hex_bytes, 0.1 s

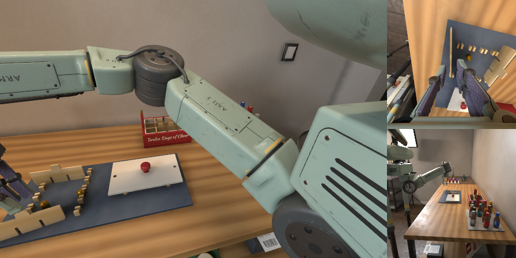R -351 312 238, 19 98 9, -46 1 89, 22. Base. Camera 418, 2 50 87, 100 -3 0

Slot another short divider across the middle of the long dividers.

8008008007FF7FE80BD10800800800
